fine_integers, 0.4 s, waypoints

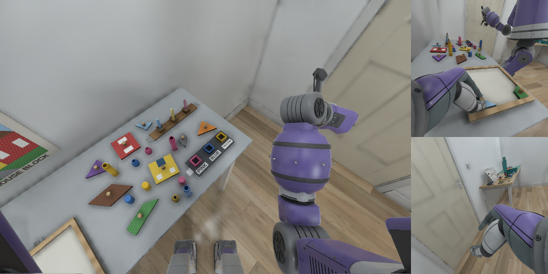R 432 -381 191, 66 -38 -64, -50 -87 0, 26, tips 15 18 124, 15 75 126, 6 44 75, -10 40 66. L 10 513 33, -48 -44 -76, -68 73 1, 2, tips 15 -35 125, 16 -59 126, 7 -44 69, -10 -40 61. Base. Head 0 59. Camera 102 0 592, 52 0 -86, 0 -100 0
43179,-38130,19082,25731,-6864,11999,2627,1517,1826,12442,1511,7546,12555,612,4361,7476,-973,4035,6640,988,51337,3275,9027,-22904,3259,154,1501,-3507,12486,1561,-5906,12575,672,-4415,6917,-995,-4043,6089,0,0,0,8,10287

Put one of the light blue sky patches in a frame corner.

43180,-38121,19052,25730,-6862,11998,2617,1507,1852,12439,1497,7550,12555,534,4372,7448,-972,4035,6650,1008,51708,2997,9023,-22915,3238,0,1539,-4018,12356,1596,-5506,12408,667,-4406,6896,-998,-4045,6081,-10,-5,1,7,10284
